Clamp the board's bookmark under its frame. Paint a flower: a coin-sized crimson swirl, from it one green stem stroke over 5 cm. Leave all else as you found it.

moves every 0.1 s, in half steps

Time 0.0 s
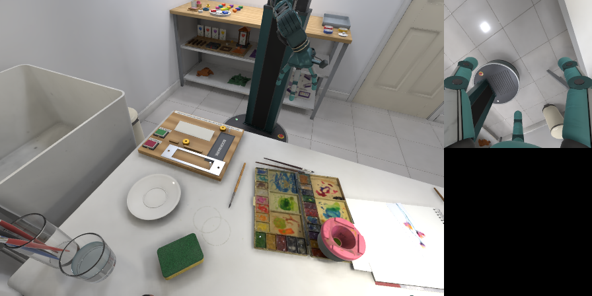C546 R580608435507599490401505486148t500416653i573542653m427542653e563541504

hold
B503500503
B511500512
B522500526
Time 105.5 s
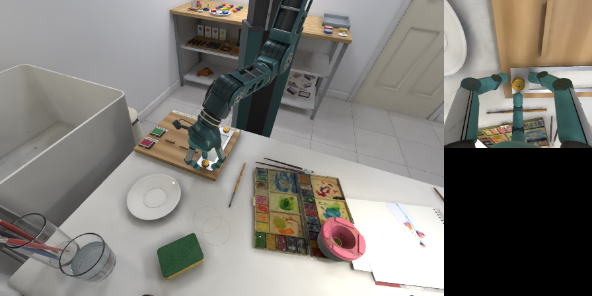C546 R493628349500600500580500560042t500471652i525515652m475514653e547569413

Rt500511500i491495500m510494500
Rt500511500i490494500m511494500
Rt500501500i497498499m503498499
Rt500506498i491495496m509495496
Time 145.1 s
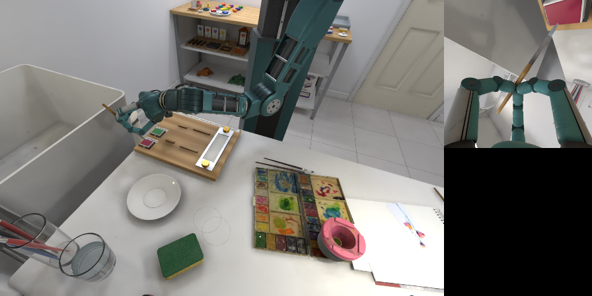C546 R428607366413544476527500404002t500485636i506504636m494503637e541595392

R500502500500502500500
hold
hold
R501506498
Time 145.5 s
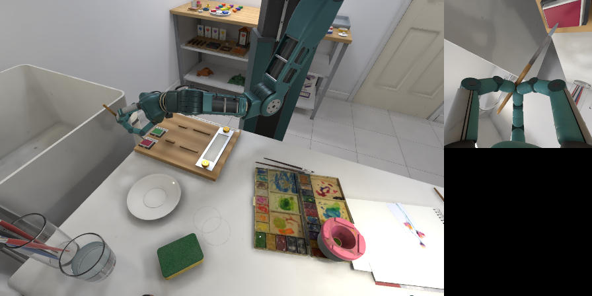C546 R428607366413544477526500403002t500485636i506504636m494503637e541595392

R498512499
R492512503
R487504505
R492500499
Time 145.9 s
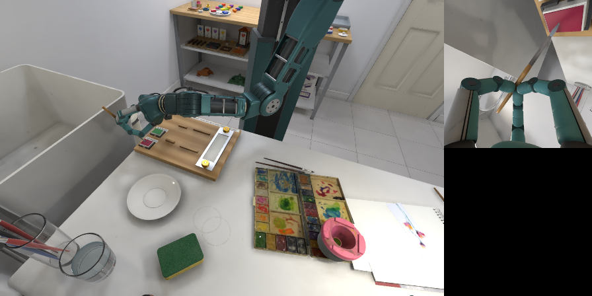C546 R427609367413544477526500403002t500485636i506503636m494503636e540595392

R500500491
R510500487
R518500490
R519500497
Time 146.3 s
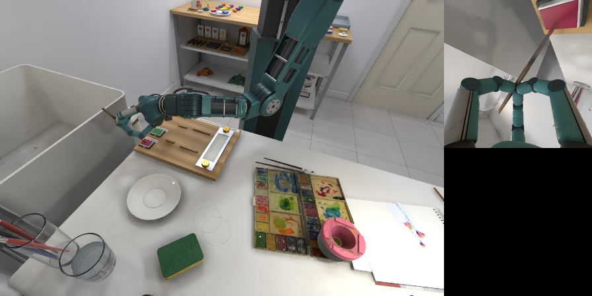C546 R428609365413544477526500403002t500485636i506503636m494503636e541595391

R516500503
R507502510
R499502513
R488500512
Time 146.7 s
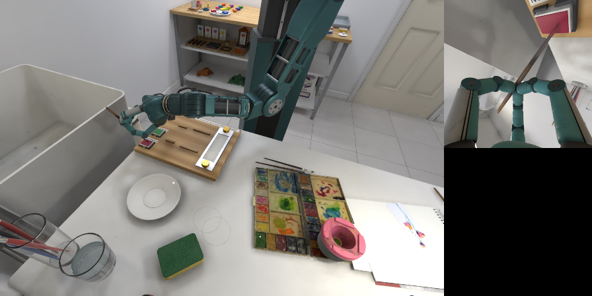C546 R430609366413544477526500403002t500485636i506503636m494503636e543596392

R482500510
R480500504
R484500497
R493500490
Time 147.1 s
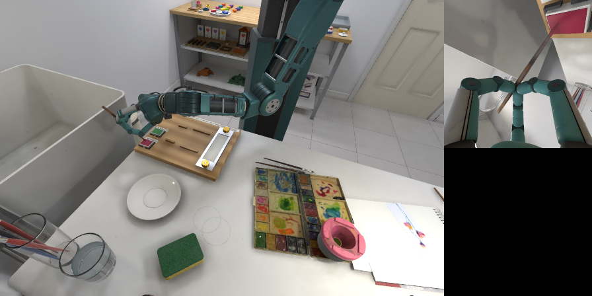C546 R427609367413544477526500403002t500485636i506503636m494503637e540595392

R504500486
R513500486
R518500490
R519500497
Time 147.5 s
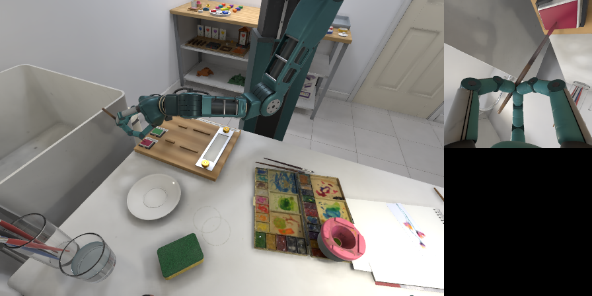C546 R429609365413544477526500403002t500485636i506503636m494503637e541595391

R516502503
R507502510
R497502512
R488500512
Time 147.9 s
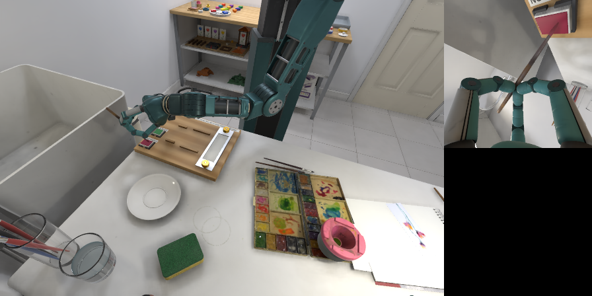C546 R430609366413544477526500403002t500485636i506503636m494503637e543596392

R482500510
R480500504
R484500497
R493500490
